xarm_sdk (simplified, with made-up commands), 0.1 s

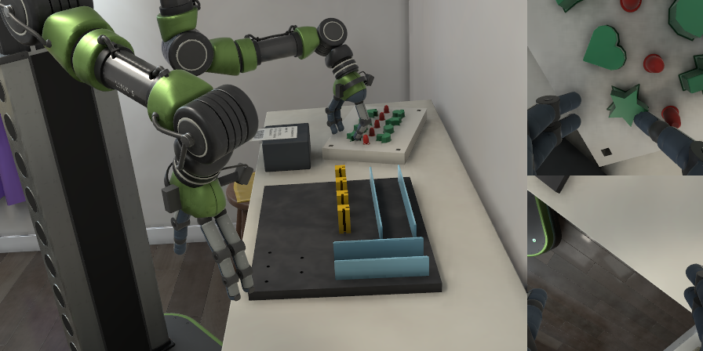R 665 -123 175, 0 0 -100, 100 0 0, 126, tips 0 -75 146, 12 74 147, -12 74 147. L 262 559 50, -7 -1 -100, 100 0 -7, 49, tips 0 26 145, 12 -40 147, -12 -40 147. Base. Camera 1334 -500 656, -73 53 -42, 63 77 -11
right.set_servo_cartesian([665.5, -122.9, 174.8, -179.8, 0.1, 90.0])
right.set_gripper_position(850)
right.move_thumb(0.0, -74.8, 145.6)
right.move_index(11.5, 73.6, 146.7)
right.move_middle(-11.5, 73.6, 146.7)
left.set_servo_cartesian([261.6, 559.4, 49.9, -175.7, 0.3, 89.8])
left.set_gripper_position(331)
left.move_thumb(0.0, 26.2, 144.6)
left.move_index(11.5, -39.9, 146.6)
left.move_middle(-11.5, -40.0, 146.9)
base.move(0.0, 0.0, 0.0)

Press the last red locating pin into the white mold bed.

right.set_servo_cartesian([665.4, -123.9, 174.3, -179.8, 0.0, 90.0])
left.set_servo_cartesian([258.5, 562.3, 50.8, -174.5, -0.1, 90.2])
left.set_gripper_position(406)
left.move_thumb(0.0, 38.2, 145.6)
left.move_index(11.5, -40.2, 146.7)
left.move_middle(-11.5, -40.3, 146.9)
base.move(0.3, -0.1, 0.0)
